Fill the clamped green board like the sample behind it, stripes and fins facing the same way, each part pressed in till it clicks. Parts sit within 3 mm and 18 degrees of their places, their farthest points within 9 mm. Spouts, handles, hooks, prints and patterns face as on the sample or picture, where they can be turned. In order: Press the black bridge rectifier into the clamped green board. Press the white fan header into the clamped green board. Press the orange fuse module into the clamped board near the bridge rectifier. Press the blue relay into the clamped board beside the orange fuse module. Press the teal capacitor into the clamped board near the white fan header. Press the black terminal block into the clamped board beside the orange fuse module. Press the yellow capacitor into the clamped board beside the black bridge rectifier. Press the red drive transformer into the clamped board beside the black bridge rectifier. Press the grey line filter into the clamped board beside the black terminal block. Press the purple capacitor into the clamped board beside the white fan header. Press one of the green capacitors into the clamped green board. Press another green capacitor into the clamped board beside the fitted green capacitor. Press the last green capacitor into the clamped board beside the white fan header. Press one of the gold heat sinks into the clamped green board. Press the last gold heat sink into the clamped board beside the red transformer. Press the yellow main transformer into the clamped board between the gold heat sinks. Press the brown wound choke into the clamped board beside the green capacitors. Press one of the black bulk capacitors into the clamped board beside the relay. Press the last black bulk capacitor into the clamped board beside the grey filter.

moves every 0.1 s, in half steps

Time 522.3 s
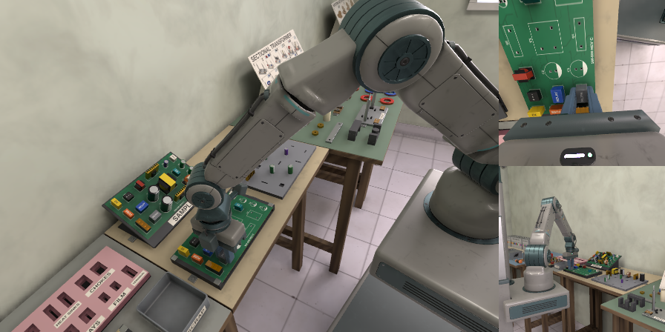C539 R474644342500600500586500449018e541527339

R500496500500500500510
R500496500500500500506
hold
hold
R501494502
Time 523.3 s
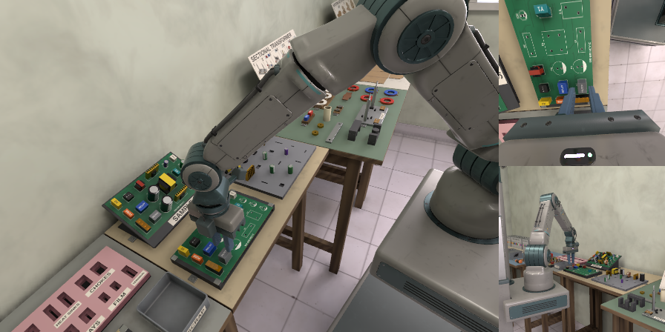C539 R474633343500600500586500449024e545522340

R528488560
R541496585
R549498605
R553500614
R554500615
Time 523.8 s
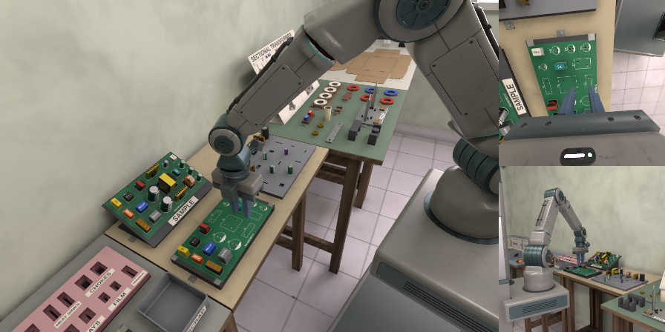C539 R486632369500600500586500449024e550516351

R556500617
R554500618
R553500617
R554500615
R554498615
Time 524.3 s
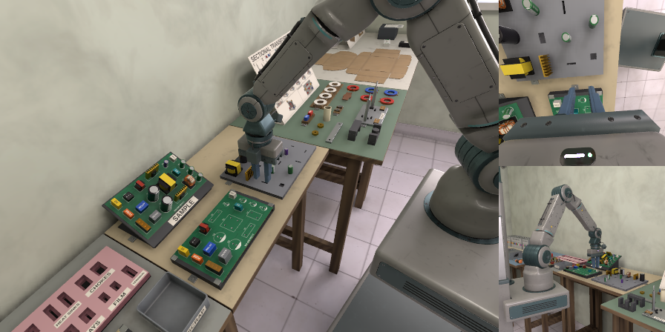C539 R500632399500600500586500449024e555513366

R556500617
R556500617
R556500617
R554500615
R551500608
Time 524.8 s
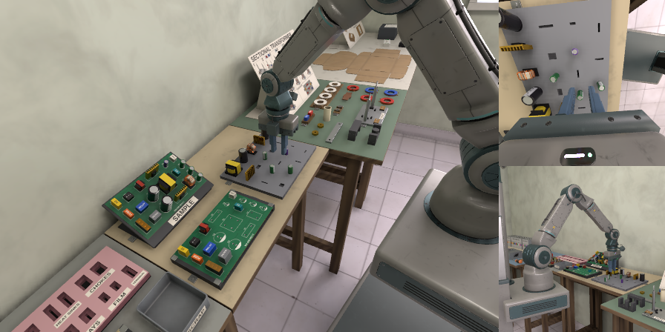C539 R514632430500600500586500449024e560514381

R545502594
R534510570
R520520543
R509522521
R503516507
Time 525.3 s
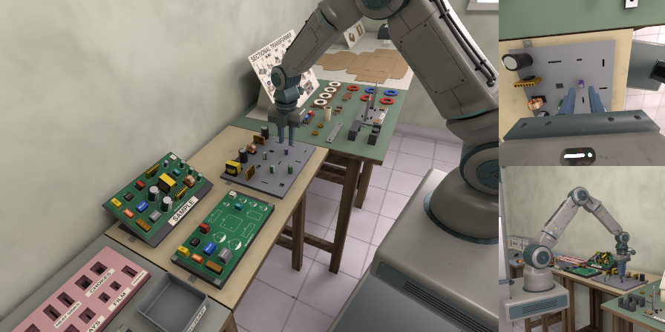C539 R521635443500600500586500449024e560518391

R501510502
R499506498
R499504498
hold
hold
hold
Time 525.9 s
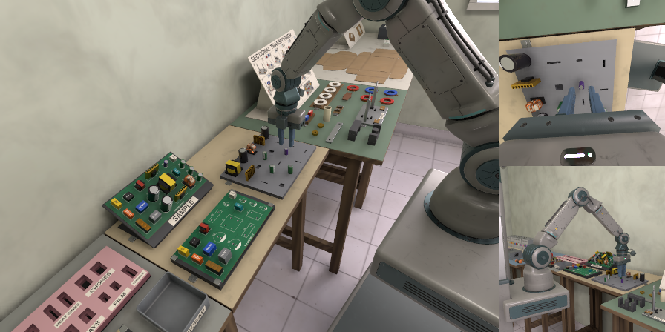C539 R521637443500600500586500449024e560518391

R500508500
R500520500
R500536500
R500544500
R500536500
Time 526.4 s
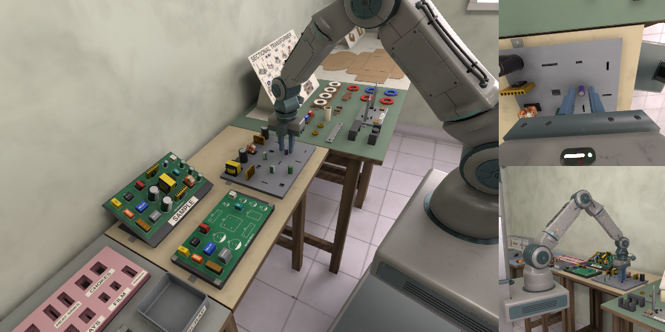C539 R521643443500600500586500449024e557522394

R500520500
hold
R500502500500500500475
hold
hold
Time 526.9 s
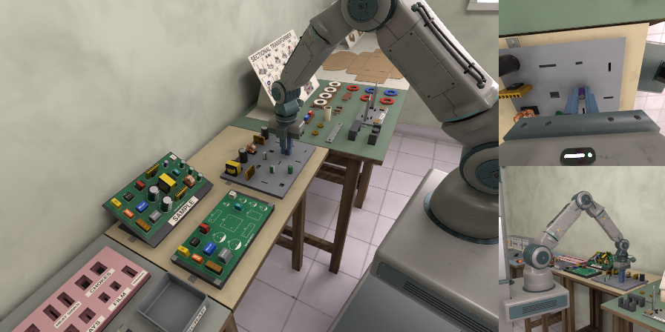C539 R521646444500600500586500449011e556523395

hold
R500496500
R500488500
R500474500500498500500
R495454494500490500500
R490440488500480500500
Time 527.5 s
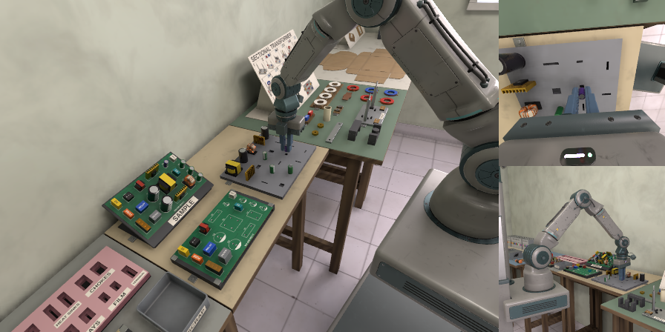C539 R521642443500600500587500450011e558520393

R480450475500464500500
R470474465499446498500
R463492458499432498500
R460498453500426500500
R458498451500424500500
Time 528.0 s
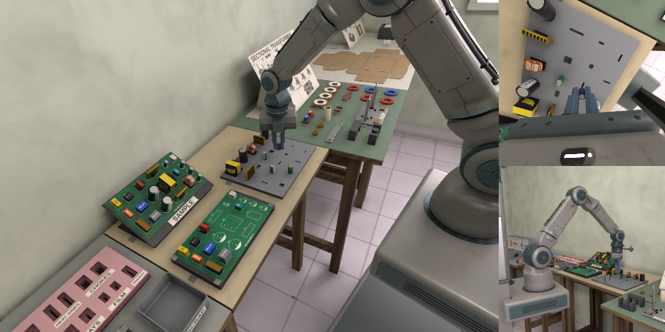C539 R513633435500600500600500493011e561516389

R455500451500422500500
R455502451500422500500
R458500451500422500500
R458500451500422500500
R458500451500422500500
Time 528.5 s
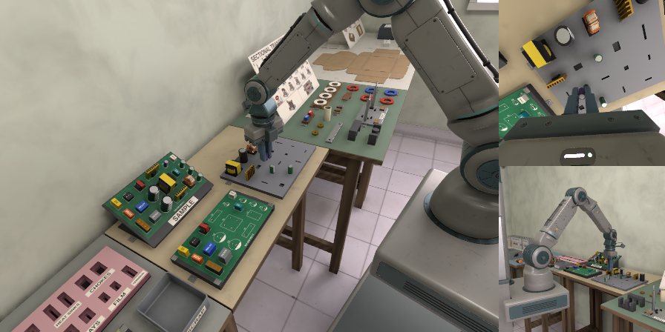C539 R501633421500600500575500566011e559517388

R458500451500424500500
R457500450500424500500
R455500451500422500500
R457500450499422498500
R458500451499422498500
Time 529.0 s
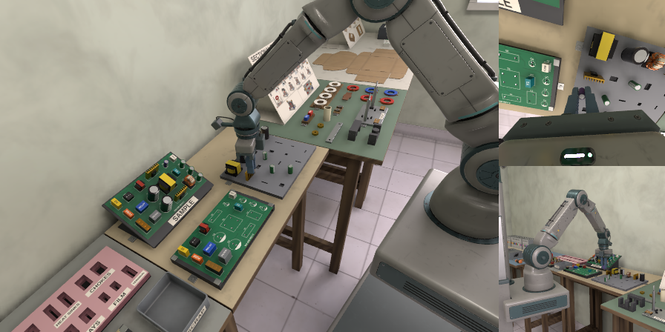C539 R490633407500600500514500599011e556520388

R458500451498422501500
R458500451498422501500
R458500451500422500500
R455500451500422500500
R458500451500424500500
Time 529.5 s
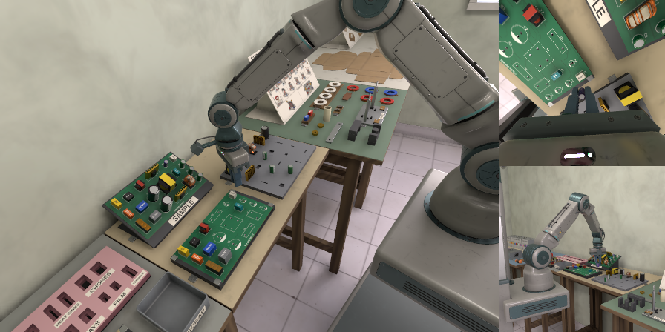C539 R478633394500600500445500584011e551524389

R463504458500432500500
R468508464500444500500
R479518474498462501500
R489524486498478501500
R496522495
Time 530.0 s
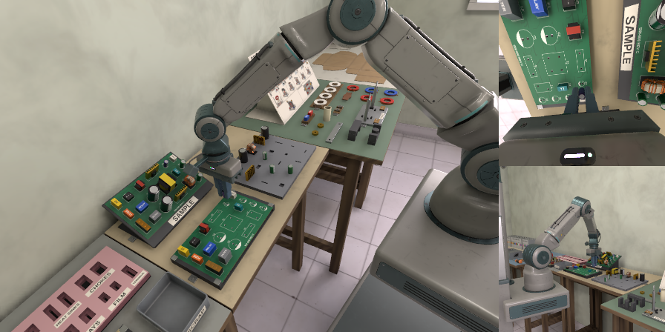C539 R472637386500600499414500552011e546530389

R497516500500498500500
R500510500
hold
hold
hold
hold
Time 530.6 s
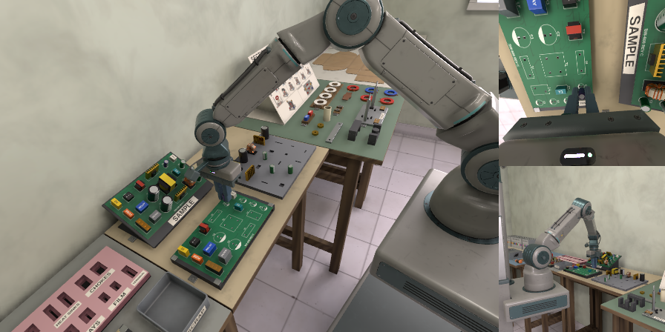C539 R471639386500600499414500551011e545531389

R501506502
R503510500
R502512499
R502512499
R500514500
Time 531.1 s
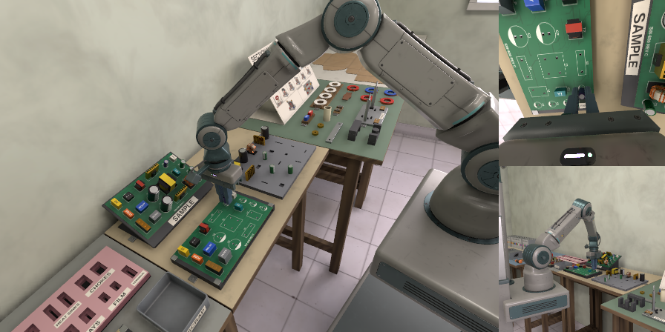C539 R472641386500600499414500551011e544532390

R500516500
R500518500
R500522500
R500526500
R500528500
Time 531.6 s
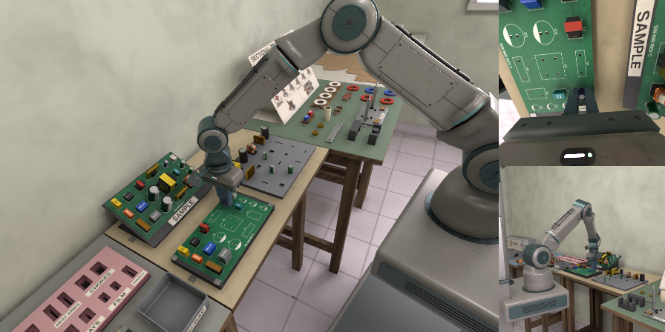C539 R472644386499600500414500551011e543534390

R500530500
hold
hold
R501518502
R501508502
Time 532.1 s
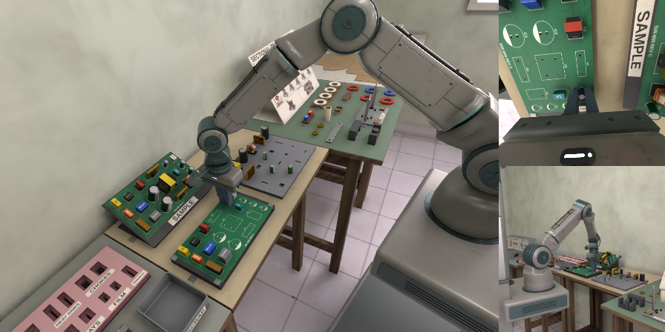C539 R472644386500600499414500551011e543534390

R501502502
R500496500
hold
hold
R500496500500500500510
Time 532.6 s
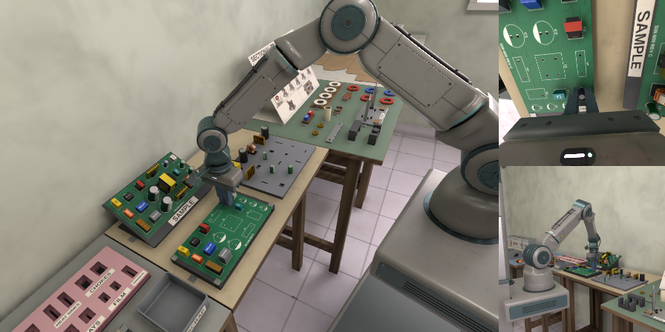C539 R472644386500600499414500551011e543533390

R500496500500500500507
hold
hold
R501498502
R501490502
R500476500
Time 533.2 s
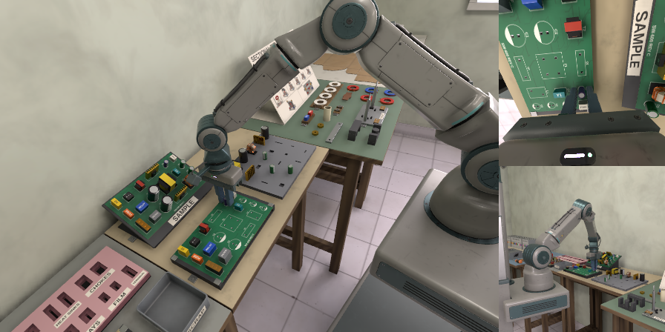C539 R472642386500600499414500551018e544533390

R500452500
R503436503
R513448513
R526472526500500500508e528478516
R545490543e536478525
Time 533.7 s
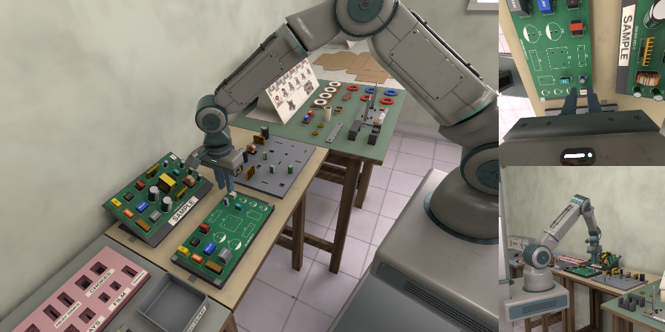C539 R474631388500600499414500551020e550526390

R562498561e547476529
R577500574e555474530
R584500579e559472532
R585500580e559474532
R581500578
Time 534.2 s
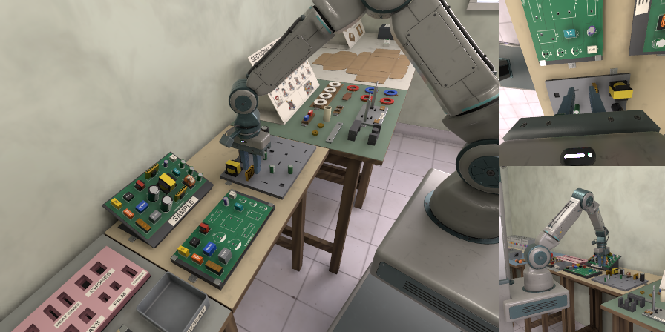C539 R493630407499600499414500551026e564519398

R571502569
R558504556
R539514535
R521522519
R508522507
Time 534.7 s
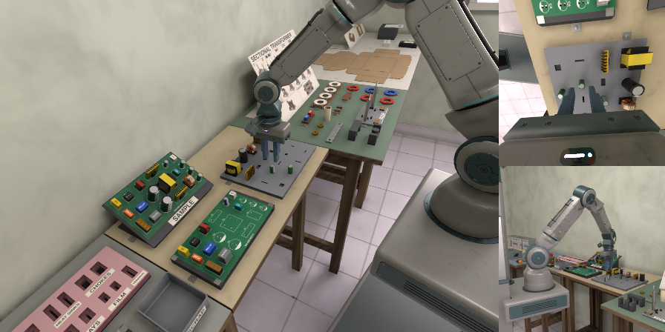C539 R506633420499600499414500551026e572518403

R503514503
R501508502
hold
R500502500
hold
hold
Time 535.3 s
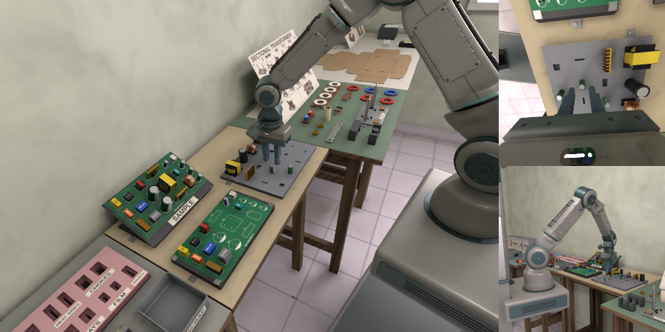C539 R507635420500600499414500551026e571519404

R498508501
R499520498
R499538498
R500548500500498500500
R500540500
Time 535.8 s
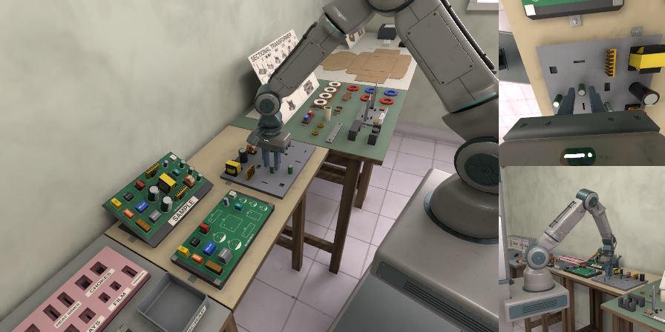C539 R506642420500600499414500550026e568522406

R500522500
R500508500
R500502500500500500474
hold
hold
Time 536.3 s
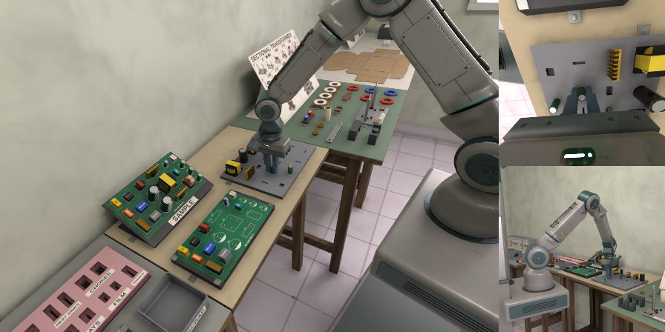C539 R506645420500600499413500550014e567524407

hold
R500498500
R500488500
R500474497
R498456488
R496446475
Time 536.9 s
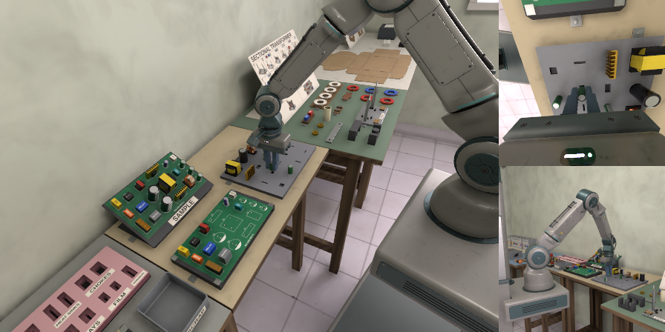C539 R506640419499600499414500550014e569521405

R489460445
R481480413
R475494389
R473500378
R475502384
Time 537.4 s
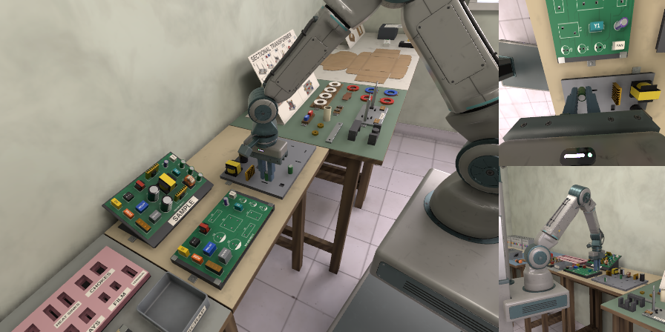C539 R502635400500600500414500550014e566515393

R480504398
R485510430
R491518461
R497520484
R501514494
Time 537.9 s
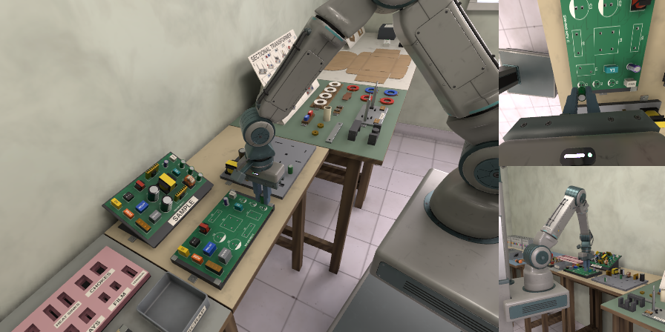C539 R498638380500600499414500550014e560516387

R500508500
hold
hold
hold
hold
R500506500
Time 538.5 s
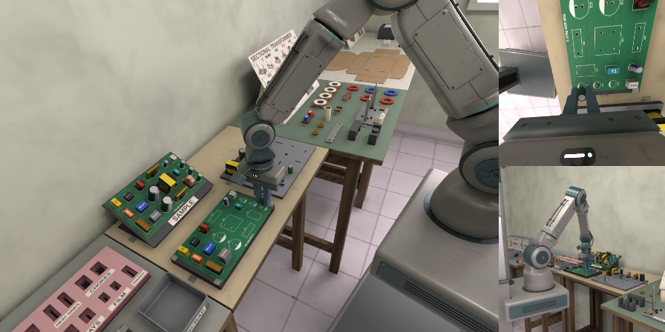C539 R498639380500600499414500550014e559516387

R501510502500502500500
R501514502
R502514499
R502514499
R500514500
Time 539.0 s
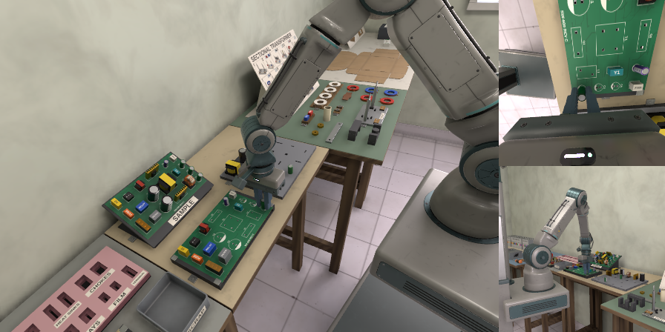C539 R499642380500600499414500551014e557518387

R500518500
R500522500
R500524500
R500530500
hold
hold
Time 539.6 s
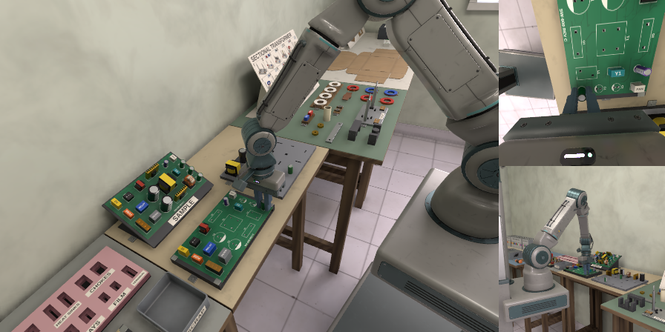C539 R498644380499600499414500551014e556519387

hold
R500518500
R500508500
R500502500
R500498500
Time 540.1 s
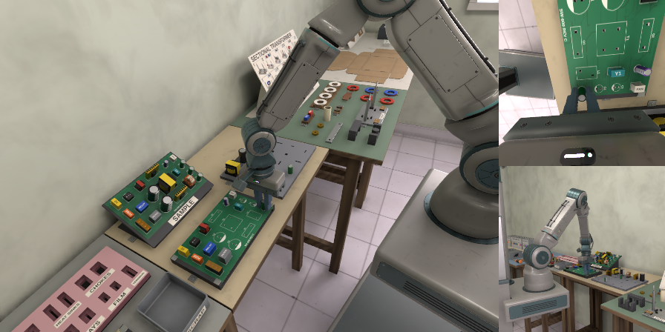C539 R498644380500600499414500551014e556519387

R500496500
hold
hold
R500496500500500500510
R500496500500500500507
hold
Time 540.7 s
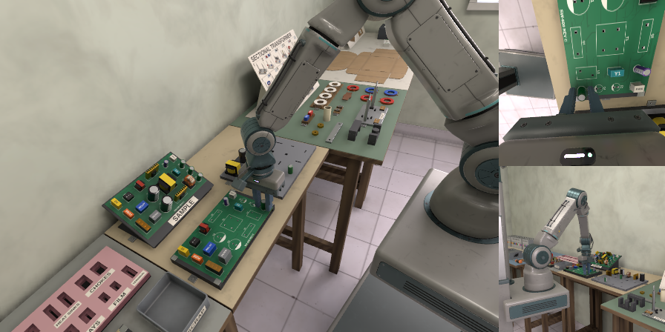C539 R498643380500600499414500551021e557518387

hold
R500494500
R500484500
R501464502
R501444502
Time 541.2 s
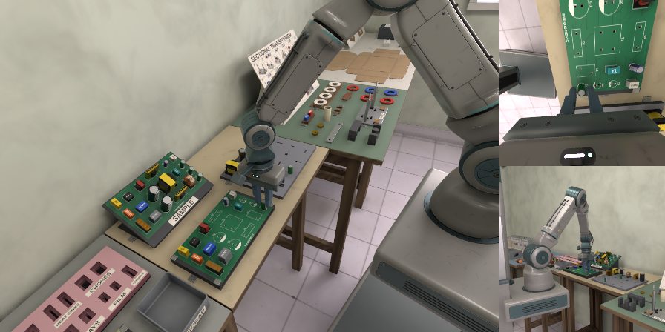C539 R498638380500600499414500551021e559516387

R508444509
R516464523
R532484549
R546494576
R558498597500500500505
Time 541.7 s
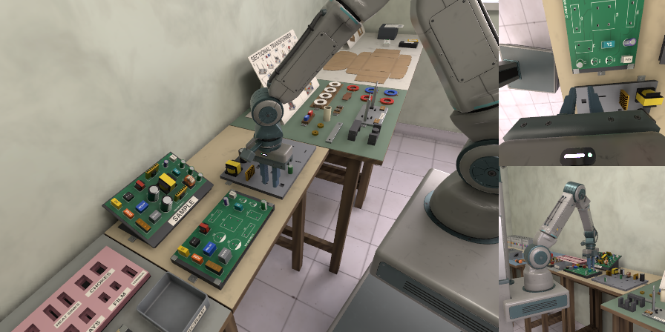C539 R506631392500600499414500551021e568511389

R567502608
R565502607
R559502596
R543508573
R526516545
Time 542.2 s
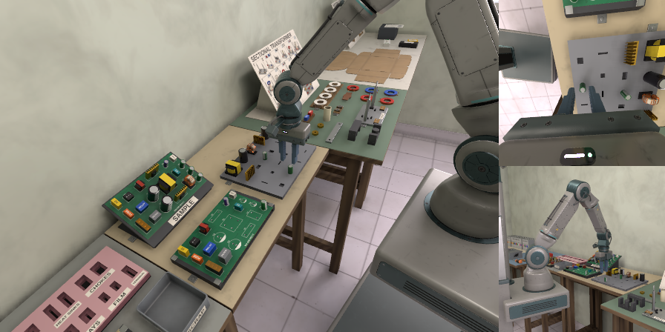C539 R520632416499600499414500551026e580511398

R513520523
R505518509
R501512502
R500506500
hold
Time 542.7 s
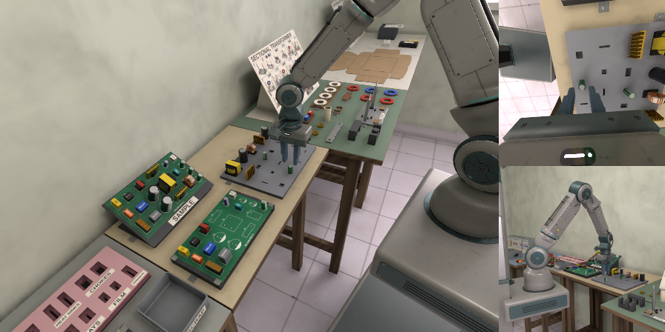C539 R521635418500600499414500551026e579512400

hold
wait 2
R499510498
R499522498
R500538500
R501548502
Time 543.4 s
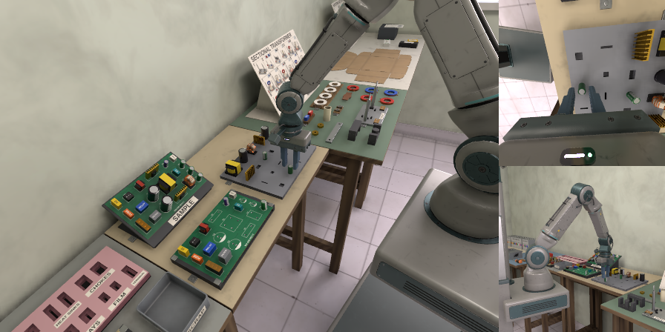C539 R521641418500600499414500551026e577514402

R500540500
R500522500
hold
R500502500500498500474
hold
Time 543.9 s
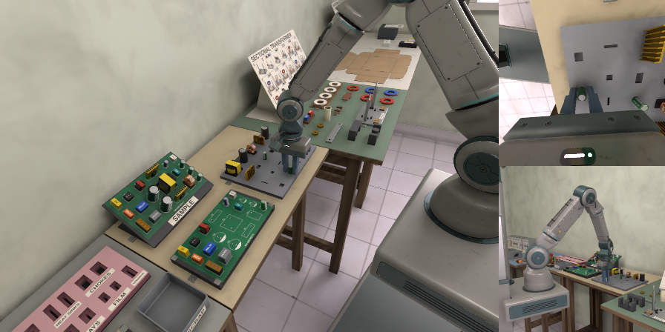C539 R521645418500600499414500550015e574517404

hold
hold
R500498500
R500488500
R499474498500502500500
R496454495500508500500
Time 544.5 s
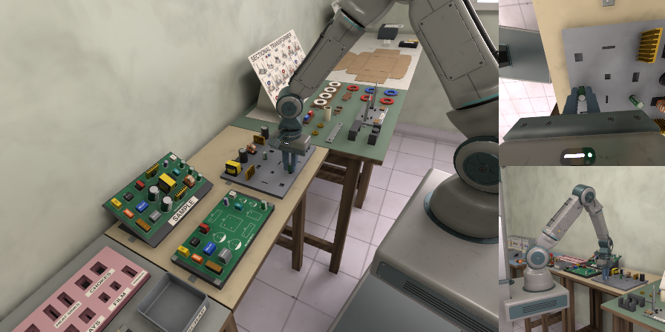C539 R521643418500600499414500551014e575516403

R490444488500518500500
R479458474500534500500
R467480462500548500500
R458494454500560500500
R454498450500570500500
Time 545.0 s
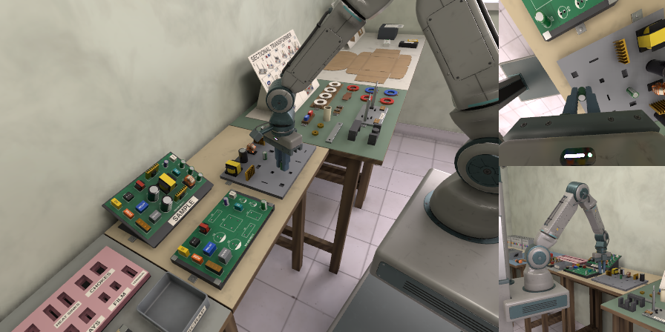C539 R514634410500600500436500577014e573512394

R450500445500574500500
R450500445500574500500
R450502445500574500500
R452500446501574502500
R452500446500572500500
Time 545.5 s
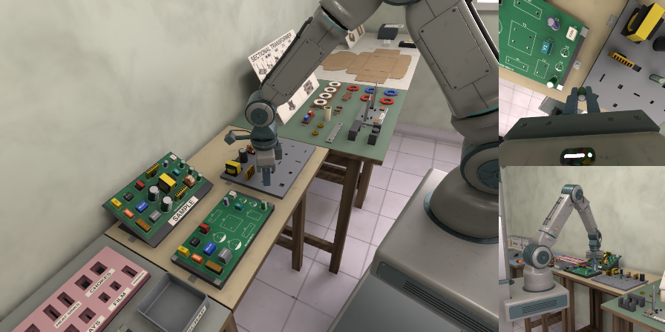C539 R500635394500600500505500600014e562513383

R453500448500570500500
R460502453500564500500
R466504461500552500500
R477512475498534501500
R487520487498520501500
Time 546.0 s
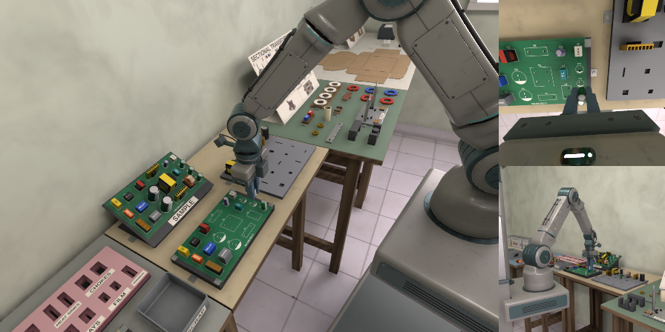C539 R492636384500600499549500587014e554515374

R496518495
R499514498
R500508500
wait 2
R501500502
hold
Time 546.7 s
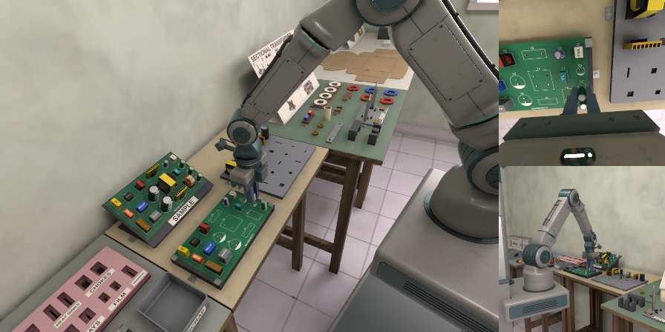C539 R491639384500600499550501586014e552517374

hold
hold
R500506500
R500510500503502500500
R500514500
R499514498500500500500
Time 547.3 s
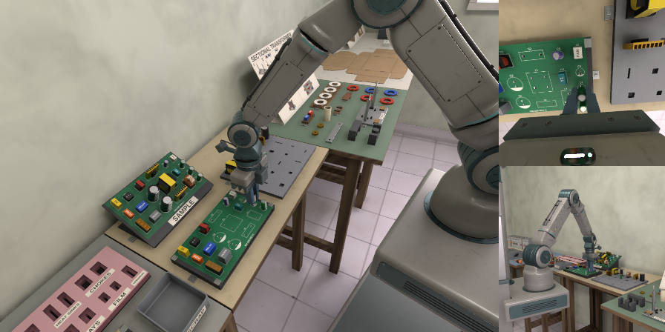C539 R491641384500600500551500586014e551518373

R500514500
R500514500
R502518499
R502524499
R500528500
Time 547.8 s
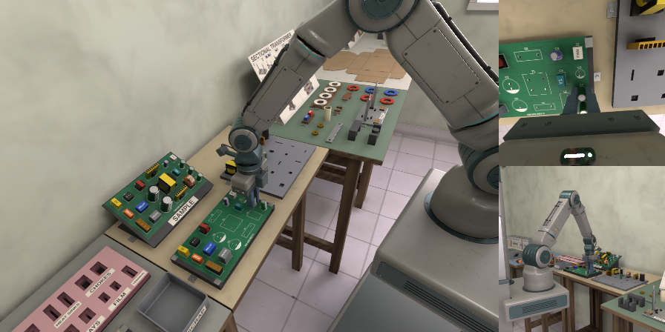C539 R491644384499600500551500586014e549519374

R500530500
hold
R500532500
hold
hold
R502518499
